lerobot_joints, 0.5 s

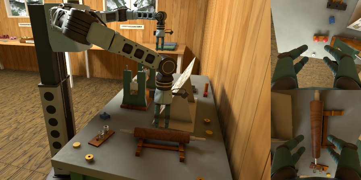R joints 87 63 -112 77 -85 65 -69, 494 -426 107, 1 1 -100, -15 -99 -1, 59, tips 19 -38 131, 19 38 131, -19 38 131, -19 -39 131. L joints 102 50 -105 76 -82 87 -71, 551 334 273, 0 1 -100, -10 -100 -1, 41, tips 18 29 131, 19 -28 130, -19 -28 131, -19 29 131. Torso joints 760. Base. Camera 401 -1083 481, -2 93 -36, 100 2 1
{"right_j1.pos": 86.7, "right_j2.pos": 62.9, "right_j3.pos": -112.2, "right_j4.pos": 76.9, "right_j5.pos": -84.8, "right_j6.pos": 64.8, "right_j7.pos": -68.6, "right_grip.pos": 53, "right_thumb_x.pos": 18.8, "right_thumb_y.pos": -38.0, "right_thumb_z.pos": 131.0, "right_index_x.pos": 18.6, "right_index_y.pos": 37.6, "right_index_z.pos": 130.7, "right_middle_x.pos": -18.6, "right_middle_y.pos": 38.0, "right_middle_z.pos": 130.7, "right_ring_x.pos": -18.6, "right_ring_y.pos": -38.5, "right_ring_z.pos": 131.3, "left_j1.pos": 102.4, "left_j2.pos": 50.3, "left_j3.pos": -104.5, "left_j4.pos": 76.2, "left_j5.pos": -81.8, "left_j6.pos": 87.3, "left_j7.pos": -71.0, "left_grip.pos": 37, "left_thumb_x.pos": 18.5, "left_thumb_y.pos": 29.0, "left_thumb_z.pos": 130.5, "left_index_x.pos": 18.6, "left_index_y.pos": -28.3, "left_index_z.pos": 130.5, "left_middle_x.pos": -18.6, "left_middle_y.pos": -28.4, "left_middle_z.pos": 130.8, "left_ring_x.pos": -18.6, "left_ring_y.pos": 28.9, "left_ring_z.pos": 130.9, "t1.pos": 760.5, "forward.pos": 0.0, "left.pos": 0.0, "turn_left.pos": 0.0}

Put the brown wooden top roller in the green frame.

{"right_j1.pos": 86.7, "right_j2.pos": 62.6, "right_j3.pos": -112.2, "right_j4.pos": 76.7, "right_j5.pos": -84.8, "right_j6.pos": 64.8, "right_j7.pos": -68.5, "right_grip.pos": 53, "right_thumb_x.pos": 18.8, "right_thumb_y.pos": -38.6, "right_thumb_z.pos": 130.8, "right_index_x.pos": 18.6, "right_index_y.pos": 37.6, "right_index_z.pos": 130.8, "right_middle_x.pos": -18.6, "right_middle_y.pos": 38.3, "right_middle_z.pos": 130.7, "right_ring_x.pos": -18.6, "right_ring_y.pos": -38.5, "right_ring_z.pos": 131.3, "left_j1.pos": 102.2, "left_j2.pos": 50.2, "left_j3.pos": -104.5, "left_j4.pos": 75.6, "left_j5.pos": -81.8, "left_j6.pos": 87.2, "left_j7.pos": -71.4, "left_grip.pos": 37, "left_thumb_x.pos": 18.5, "left_thumb_y.pos": 28.5, "left_thumb_z.pos": 130.5, "left_index_x.pos": 18.6, "left_index_y.pos": -28.2, "left_index_z.pos": 130.5, "left_middle_x.pos": -18.6, "left_middle_y.pos": -28.7, "left_middle_z.pos": 130.8, "left_ring_x.pos": -18.6, "left_ring_y.pos": 28.6, "left_ring_z.pos": 130.9, "t1.pos": 760.5, "forward.pos": -0.5, "left.pos": 0.2, "turn_left.pos": 0.0}
